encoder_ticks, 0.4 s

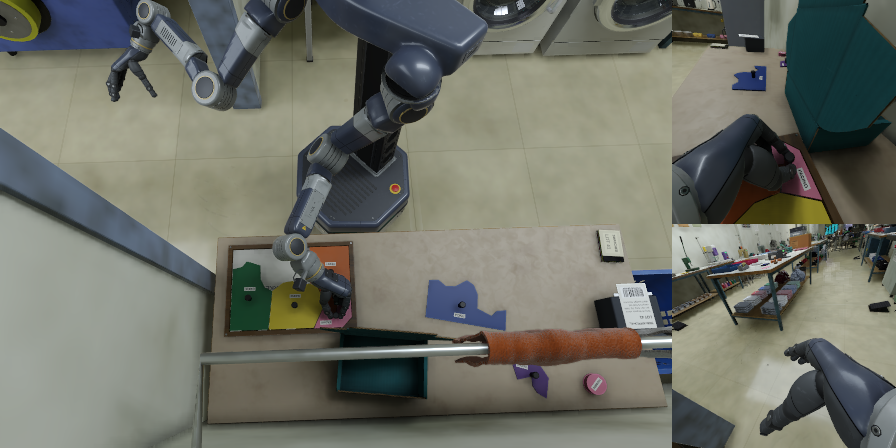R joints 6 62 85 89 -6 -99 -32, 499 -463 100, 44 56 -71, 78 -62 0, 96, tips 15 -12 123, 21 106 124, 4 106 125, -13 107 122, -28 104 102. L joints -32 40 59 75 -84 -78 129, 515 420 23, 46 49 -74, 73 -69 0, 6, tips 16 -29 124, 16 -55 126, 7 -45 64, -10 -42 57, -22 -42 52. Torso joints 472. Base. Camera 592 498 1133, -22 -22 -95, -71 70 0
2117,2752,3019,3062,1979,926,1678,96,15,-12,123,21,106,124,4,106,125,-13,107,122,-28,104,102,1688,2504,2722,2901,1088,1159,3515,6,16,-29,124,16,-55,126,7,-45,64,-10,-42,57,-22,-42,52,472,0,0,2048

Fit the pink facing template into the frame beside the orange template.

2117,2753,3019,3063,1979,925,1678,96,15,-12,123,21,106,124,4,106,125,-13,107,122,-28,104,102,1690,2518,2714,2923,1082,1142,3487,13,15,-24,124,15,-61,126,7,-45,65,-10,-41,58,-21,-42,52,472,0,0,2048
